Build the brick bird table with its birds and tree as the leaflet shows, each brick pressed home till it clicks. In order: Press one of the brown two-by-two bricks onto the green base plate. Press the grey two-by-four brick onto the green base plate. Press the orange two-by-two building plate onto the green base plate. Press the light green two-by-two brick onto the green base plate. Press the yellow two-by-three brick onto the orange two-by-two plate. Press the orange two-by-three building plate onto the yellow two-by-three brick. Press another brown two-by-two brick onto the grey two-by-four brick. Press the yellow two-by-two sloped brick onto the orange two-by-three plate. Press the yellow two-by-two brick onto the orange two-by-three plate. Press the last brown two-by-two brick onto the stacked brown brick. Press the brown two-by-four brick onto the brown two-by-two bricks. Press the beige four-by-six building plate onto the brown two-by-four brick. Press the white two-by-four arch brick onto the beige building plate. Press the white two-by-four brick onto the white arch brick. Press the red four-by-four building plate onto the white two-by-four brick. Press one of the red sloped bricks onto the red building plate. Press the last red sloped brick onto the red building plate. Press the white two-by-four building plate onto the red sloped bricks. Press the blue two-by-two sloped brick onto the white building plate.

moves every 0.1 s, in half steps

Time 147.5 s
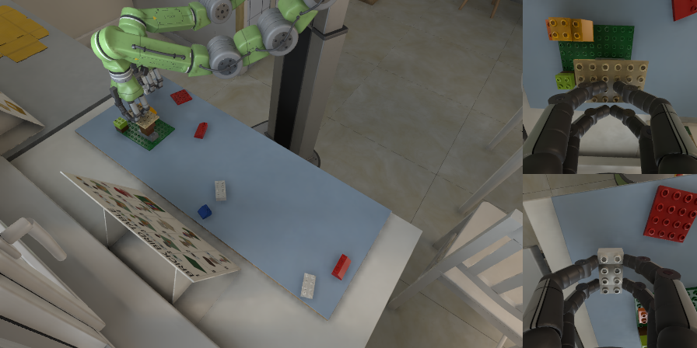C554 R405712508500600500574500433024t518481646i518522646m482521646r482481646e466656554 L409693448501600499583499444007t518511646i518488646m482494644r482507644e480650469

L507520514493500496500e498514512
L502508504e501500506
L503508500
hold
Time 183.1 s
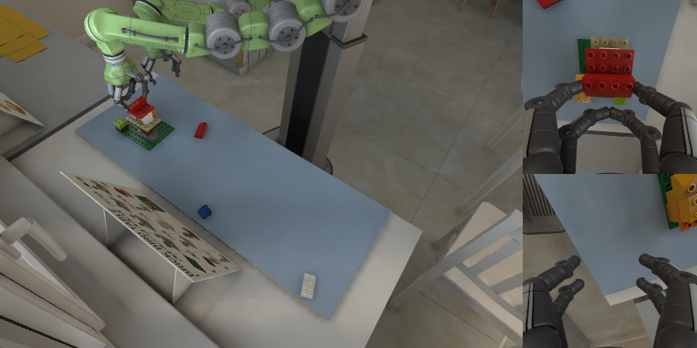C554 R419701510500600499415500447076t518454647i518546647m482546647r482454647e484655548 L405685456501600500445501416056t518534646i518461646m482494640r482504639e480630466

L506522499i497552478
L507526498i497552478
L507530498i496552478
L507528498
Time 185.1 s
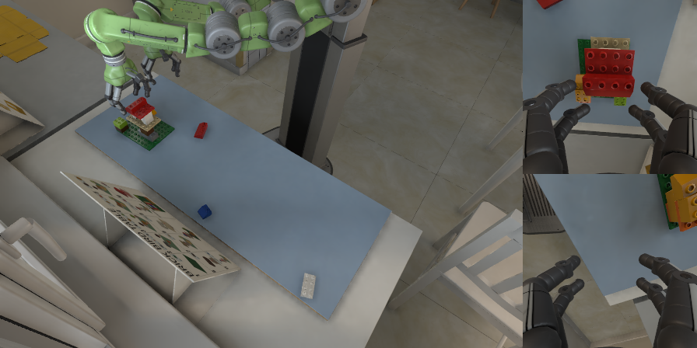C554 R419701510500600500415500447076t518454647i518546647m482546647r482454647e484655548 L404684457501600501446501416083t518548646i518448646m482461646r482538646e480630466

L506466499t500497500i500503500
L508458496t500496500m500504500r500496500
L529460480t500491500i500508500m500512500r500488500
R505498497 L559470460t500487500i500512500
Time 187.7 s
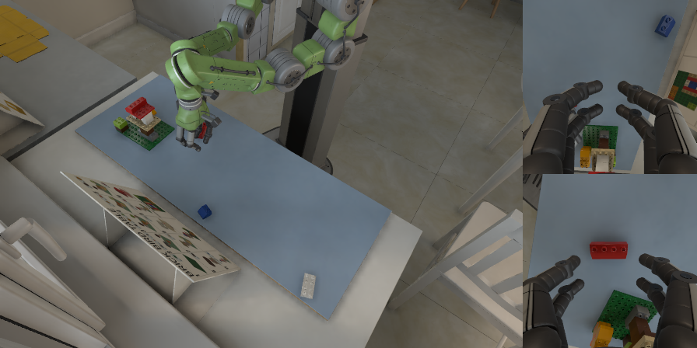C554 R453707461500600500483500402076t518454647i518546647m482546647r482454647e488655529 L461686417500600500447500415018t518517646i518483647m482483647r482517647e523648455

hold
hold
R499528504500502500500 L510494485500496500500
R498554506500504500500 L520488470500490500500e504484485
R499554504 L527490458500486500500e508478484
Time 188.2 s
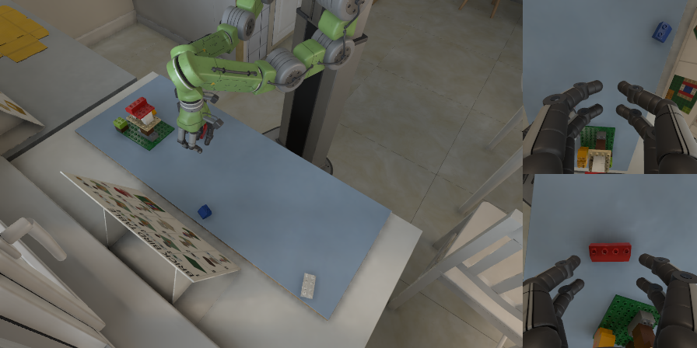C554 R452713462500600500481501402076t518454647i518546647m482546647r482454647e488658530 L463685414500600500450500414018t518517646i518483647m482483647r482517647e524646454

R500536500t500503500i500498500m500497500r500503500 L528498456500486500500
R502522501t500508500i500492500m500492500r500508500 L521504468500490500500
R502512501t500512500i500488500m500488500r500512500 L513508485
R500506503t500512500i500488500m500488500r500512500
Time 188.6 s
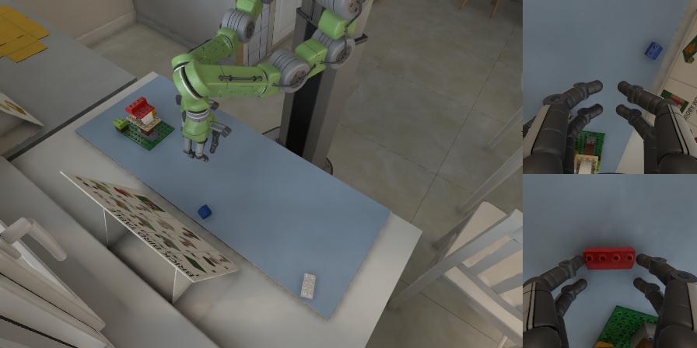C554 R452719461500600500481500402063t518461647i518540647m482539647r482461647e488660530 L468686407500600501456501410018t518517646i518483647m482483647r482517647e526645452

Rt500512500i500488500m500488500r500512500 L502500501
Rt500499500i500501500m500488500r500512500
R502500501t500507498i500490498m500492498r500508498 L499500502500498500500
Rt500520494i500470492m500478492r500523492
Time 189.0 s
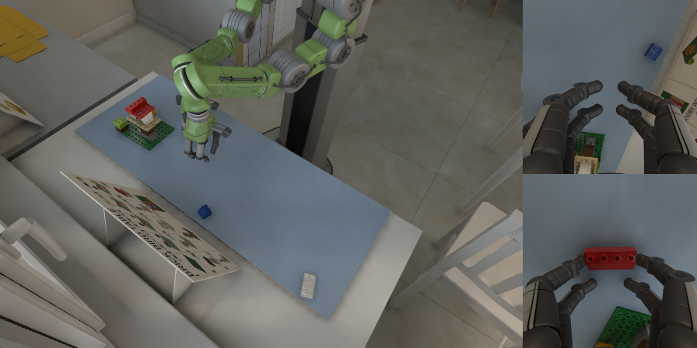C554 R452719462500600500481500402060t518463647i518539647m482526646r482474646e488660530 L468686407500600501457501410018t518517646i518483647m482483647r482517647e526646452

R502498501t500533489i500454483m500465483r500535483 L502498501
R502492501t500535487i500451479m500466482r500534482
R502484501t500538486i500447477m500477488r500523487
R502470501m500482491r500518491
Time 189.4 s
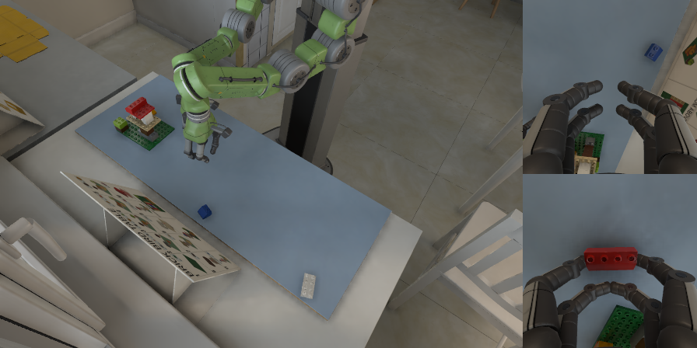C554 R452717461500600500481500402056t518466646i518538646m482505638r482495638e488660530 L468686407500600501457501410018t518517646i518483647m482483647r482517647e526646452

R500458503500496500500
R496446499500476500500e497492497 Le502488501
R491438498500452500500
R487436497500430500500
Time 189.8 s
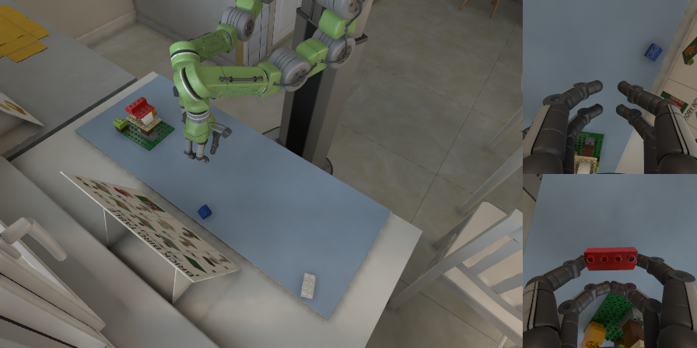C554 R451707461500600499498499400056t518466646i518538646m482505639r482495639e487657529 L468686407500600501457501410018t518517646i518483647m482483647r482517647e526644452

R484438494500416500500
R481442495500408500500
R479446493500408500500
R478450492501408498500
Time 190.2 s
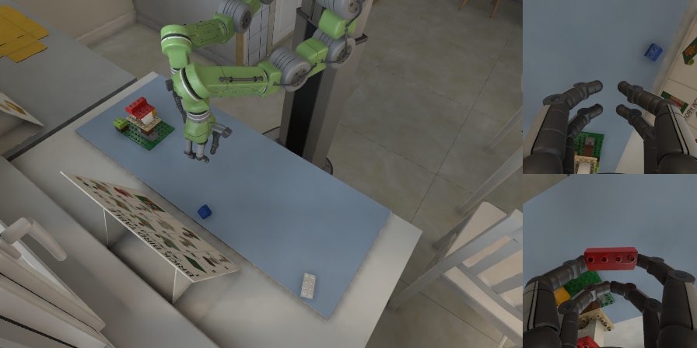C554 R447695460501600499559499419056t518466646i518538646m482505639r482495639e484648526 L468686407500600501457501410018t518517646i518483647m482483647r482517647e526644452

R476452491502408501500
R474456491500406500500
R471458491500408500500
R468460489500408500500
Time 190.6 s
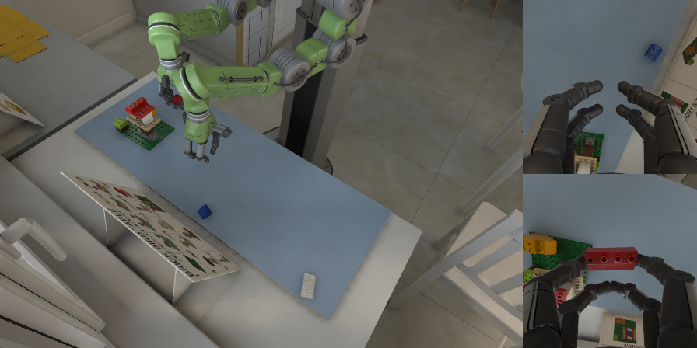C554 R442685457501600500597499474056t518466646i518538646m482505639r482495639e480638522 L468686407500600501457501410018t518517646i518483647m482483647r482517647e526644452

R466462488500408500500
R462464487500408500500e472468474
R457466486499408502500e469478472
R450472482499408502500e463480467
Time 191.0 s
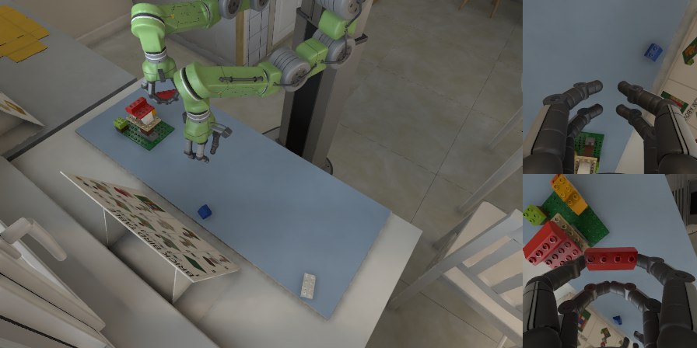C554 R433678454501600501592498540056t518466646i518538646m482505639r482495639e475630516 L468686407500600501457501410018t518517646i518483647m482483647r482517647e526644452

R446476481500410500500e460476464
R444488480500428500500e460484467
R448498481499450502500e462492471 Le497500497
R462506487499474502500
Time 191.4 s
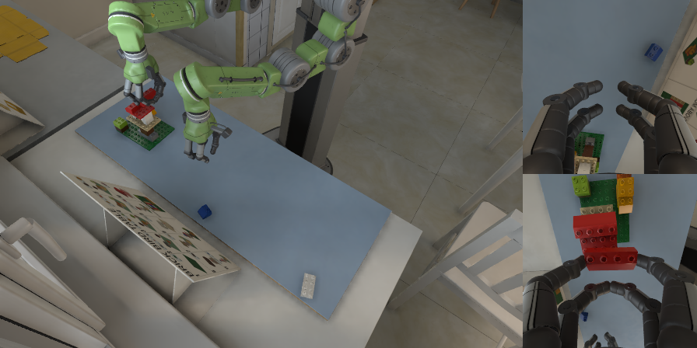C554 R422676449501600502558497581056t518466646i518538646m482505639r482495639e466626509 L468686407500600501457501410018t518517646i518483647m482483647r482517647e526645452

R478508495
R492508501
R499502502
hold
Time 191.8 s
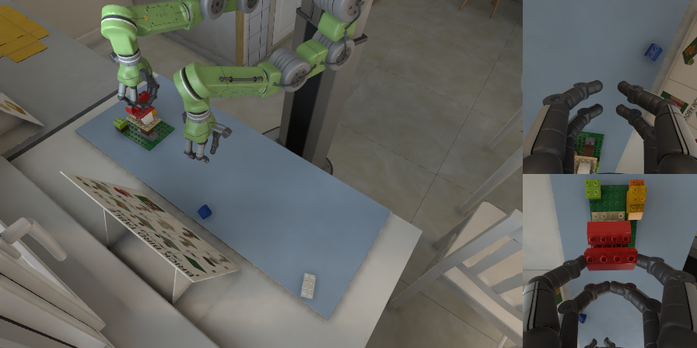C554 R418677448501600502555498583056t518466646i518538646m482505639r482495639e464626508 L468686407500600501457501410018t518517646i518483647m482483647r482517647e526644452

R502498501499500502500
hold
hold
R502508501
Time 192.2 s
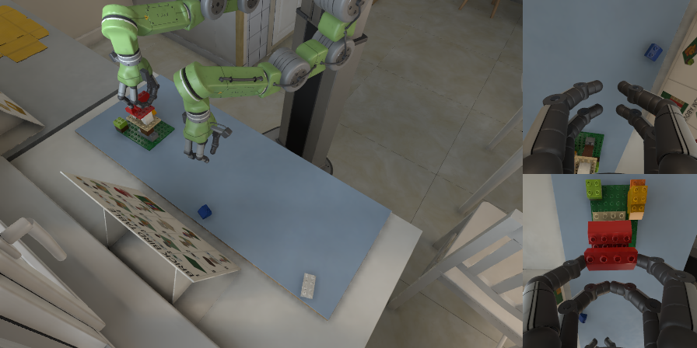C554 R418677448500600502555499583056t518466646i518538646m482505639r482495639e465626508 L468686407500600501457501410018t518517646i518483647m482483647r482517647e526644452

R503516500499500502500
R504522501
R503522503
R500520503
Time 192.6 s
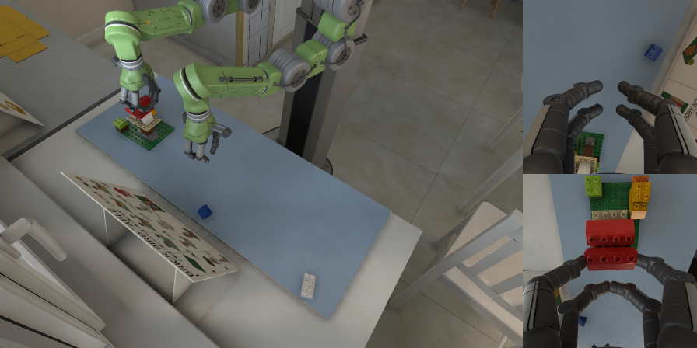C554 R419681447499600501555499583056t518466646i518538646m482505639r482495639e465629508 L468686407500600501457501410018t518517646i518483647m482483647r482517647e526644452

R500516503
R499510504
R499506504
R499506504
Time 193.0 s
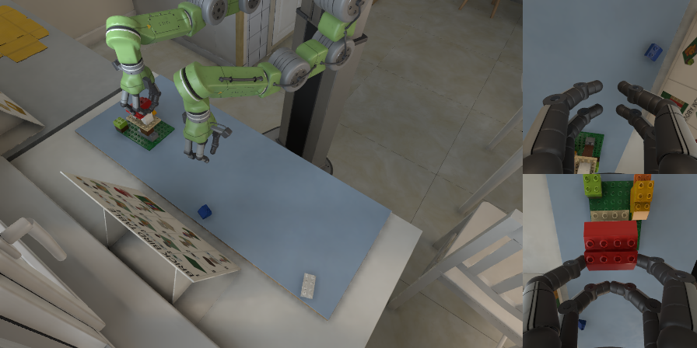C554 R418684447499600501555499583056t518466646i518538646m482505639r482495639e465631508 L468686407500600501457501410018t518517646i518483647m482483647r482517647e526644452

R500506503
hold
hold
hold
R500508503
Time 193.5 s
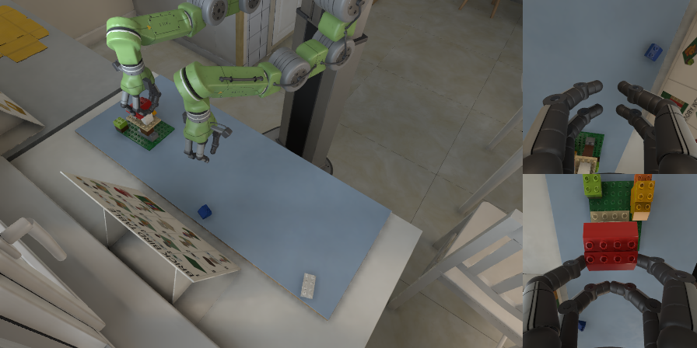C554 R418685448499600501555499583056t518466646i518538646m482505639r482495639e465631508 L468686407500600501457501410018t518517646i518483647m482483647r482517647e526645452

R500516503
R500520503
R501526506
R501530506500500497500
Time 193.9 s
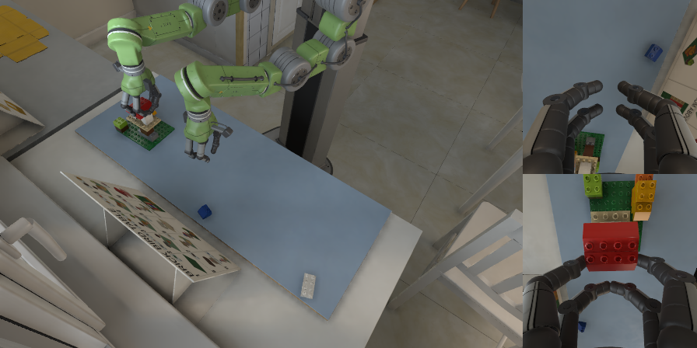C554 R418686448498600501555500583056t518466646i518538646m482505639r482495639e465632508 L468686407500600501457501410018t518517646i518483647m482483647r482517647e526645452

R499528504
hold
hold
hold
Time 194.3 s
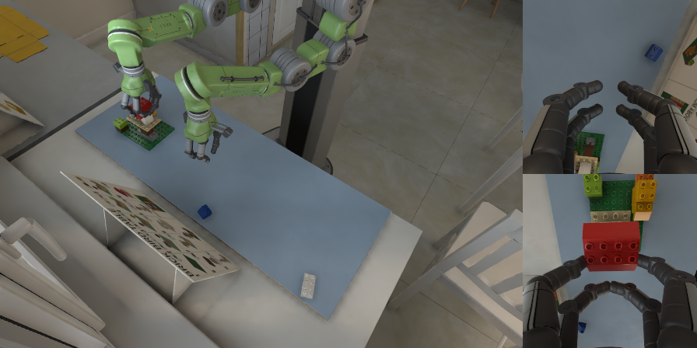C554 R418686447498600501555500583056t518466646i518539646m482505639r482495639e465632508 L468686407500600501457501410018t518517646i518483647m482483647r482517647e526645452

R501516506 L519500487
R502506504t500528491i500458487m500486492r500514492 L544498469500498500500
R502502504t500510498i500485498m500495498r500505498 L573496449500494500500
R502502504t500499500i500500501m500501500r500499500 L596496437498490499500
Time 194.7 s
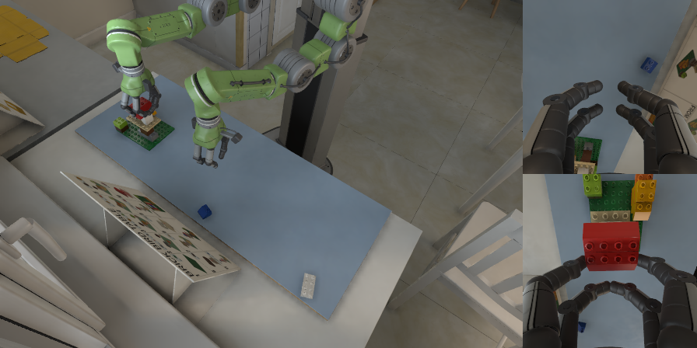C554 R418686447499600501555499583057t518466646i518539646m482506639r482495639e465632508 L477686401500600501459501409018t518517646i518483647m482483647r482517647e531645451

R503502505i500501500 L611498428498486499500
Rt500498500i500501500m500501500r500499500 L616500425500484500500
Rt500498500i500501500m500502500r500498500 L619502422500482500500
Rt500495500i500505500m500508502r500492502 L619504422498480499500
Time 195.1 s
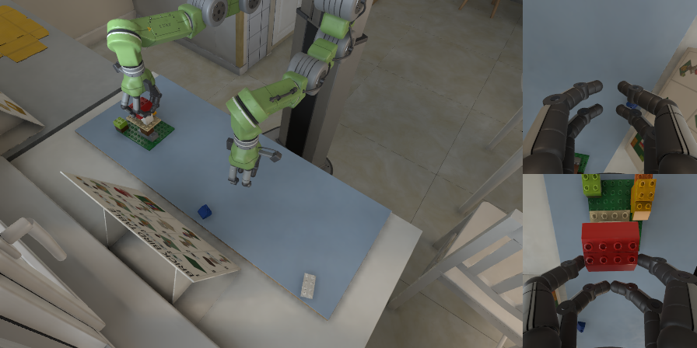C554 R418686448500600501555499583062t518463646i518541646m482508640r482493640e465632508 L501686385499600501469501405018t518517646i518483647m482483647r482517647e540645448

R502498501t500489500i500510500m500524505r500476505 L617508420500480497500
R502496501t500488500i500510500m500531506r500468506 L617510420500480497500
R500488503t500494500i500505500m500527504r500472504 L619512422498480499500
R500478503t500500501i500501500m500517502r500483502 L618514423497478497500e533494454
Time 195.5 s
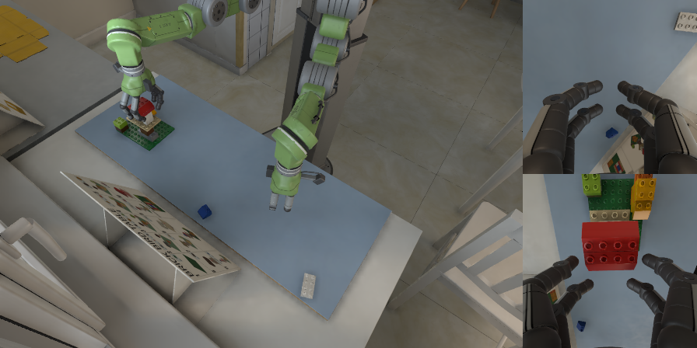C554 R418685448500600501555499583083t518451646i518551647m482535646r482464646e465632508 L526688368499600502484501401018t518517646i518483647m482483647r482517647e547645439

R500464503t500504501i500497500r500492501 L616518422497480497500e533492447
R500456503t500504500m500498500r500502500 L616520422498480499500e534496440
R502458504t500505500i500492500m500496500 L618524423498482499500
R500460503t500505500i500489500 L616526422497484497500
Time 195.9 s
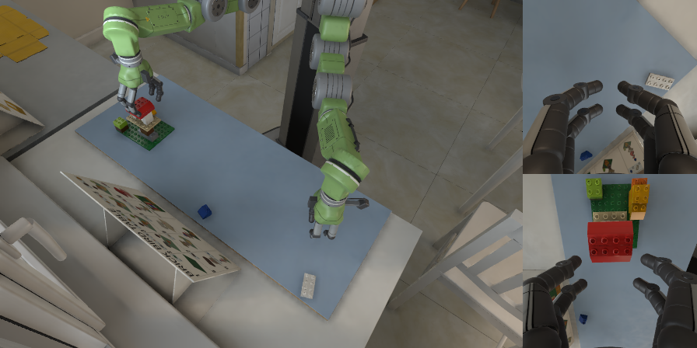C554 R418677448500600501555500583075t518456646i518547647m482540646r482460646e465627508 L551693352499600502498502400018t518517646i518483647m482483647r482517647e555643427

R500472503t500505500i500495500r500502500 L613528422496484499500
R500484503t500504500i500495500 L609530427496486499500
Rt500503500i500496500m500495500r500506500 L595528438
Rt500508499i500488499m500487499r500513499 L573524452
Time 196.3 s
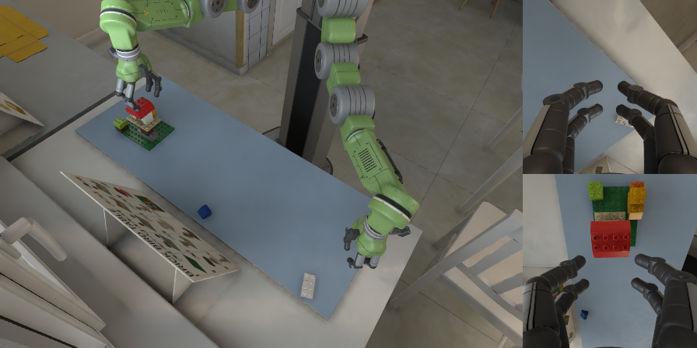C554 R418673447500600501555500583062t518461647i518540647m482538646r482462646e464625508 L573700337499600502507502400018t518517646i518483647m482483647r482517647e565639413

Rt500502500i500498500m500498500r500502500 L548516470
Rt500499500i500501500m500504500r500496500 L527506483
L511500493
hold
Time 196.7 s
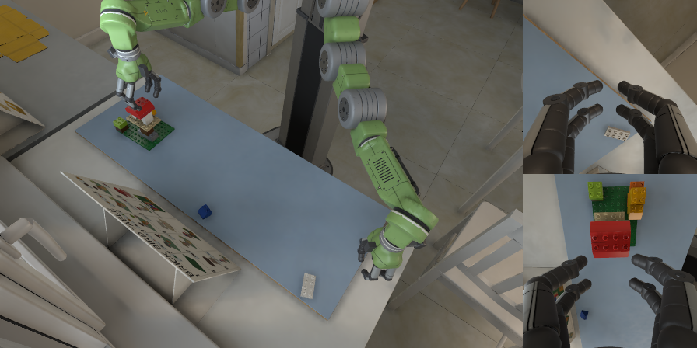C554 R418674447500600501555499583058t518463646i518537646m482536646r482464646e464625508 L581703332500600501507501400018t518517646i518483647m482483647r482517647e568637408

hold
hold
B500501499
B496503490
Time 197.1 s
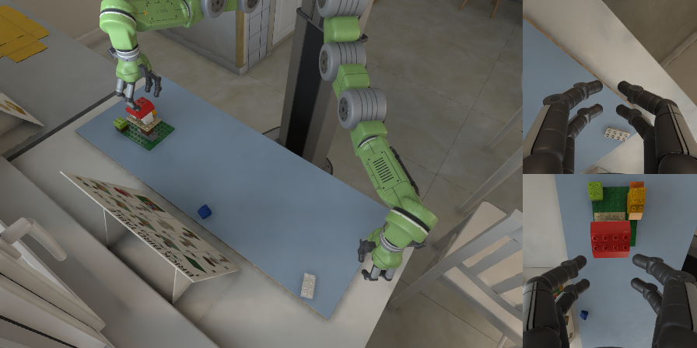C554 R418674448500600501555499583059t518462646i518537646m482538646r482463646e464625508 L581703332500600500507500400018t518517646i518483647m482483647r482517647e568637408

B490508474
B484514457
R506494505 B480519444
B477522437
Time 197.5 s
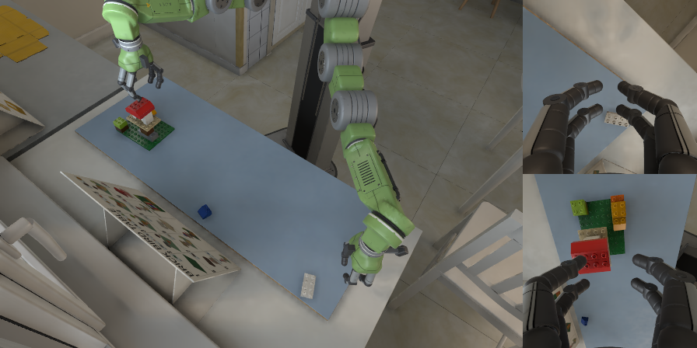C554 R418674461500600501565499576059t518462646i518537646m482538646r482462646e471625516 L566703328500600500496500400018t518517646i518483647m482483647r482517647e562637405

B477522436
B479520441
B483515452
B489510468
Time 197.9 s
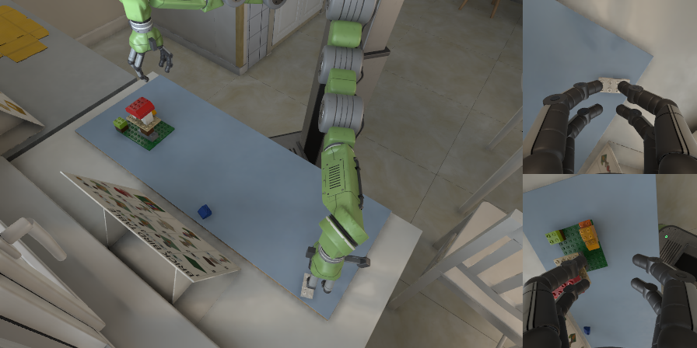C554 R421673482500600501577499564059t518462646i518538646m482538646r482462646e481625527 L544703325500600500479500402018t518517646i518483647m482483647r482517647e553637402

B495504486
hold
hold
hold
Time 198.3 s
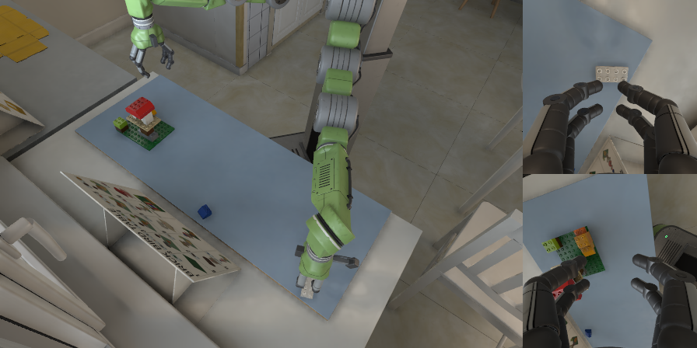C554 R421674485500600501578499562059t518462646i518538646m482538646r482462646e483625528 L540703325500600500476500403018t518517646i518483647m482483647r482517647e551637401

hold
hold
L499508502
L494518501
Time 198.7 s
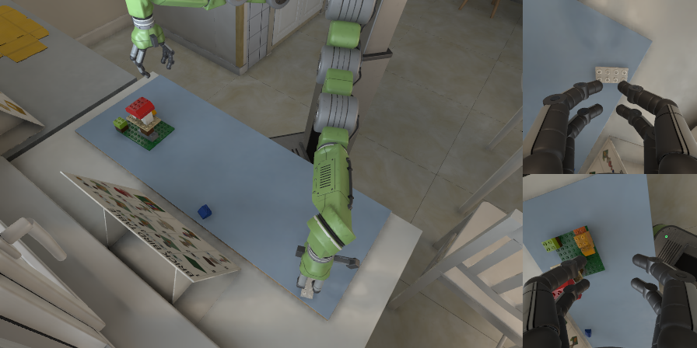C554 R421673485500600501578499562059t518462646i518538646m482538646r482462646e483625528 L540704325500600500476500403018t518517646i518483647m482483647r482517647e551637401

L494518501
L497510500
hold
hold
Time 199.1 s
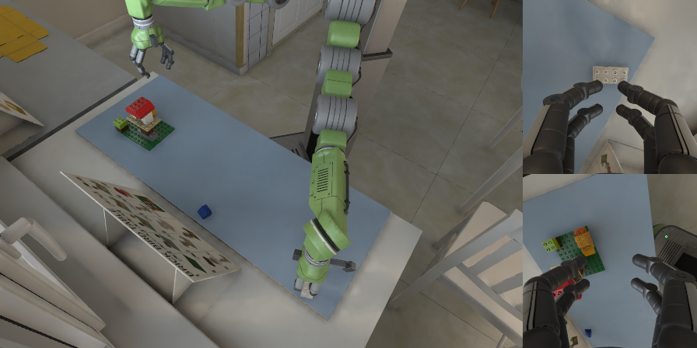C554 R421673485500600501578499562059t518462646i518538646m482538646r482462646e483625528 L539707324500600500476500403018t518517646i518483647m482483647r482517647e551638401

hold
hold
hold
L501498506
hold
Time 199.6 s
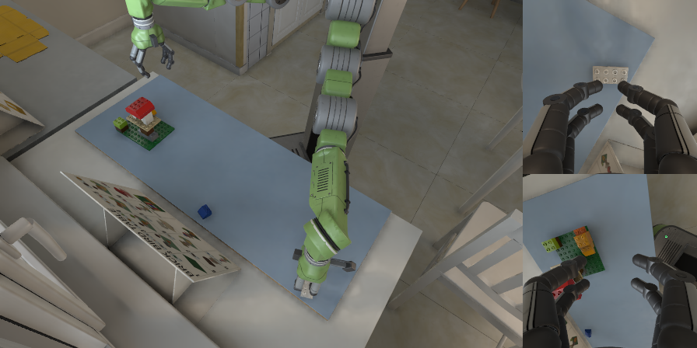C554 R421673485500600501578499562059t518462646i518538646m482538646r482462646e483625528 L539707325500600500476500403018t518517646i518483647m482483647r482517647e551638401

hold
hold
R498490527500504500500e497508510 L500524503e498496496
R492480553500508500500 L499552502
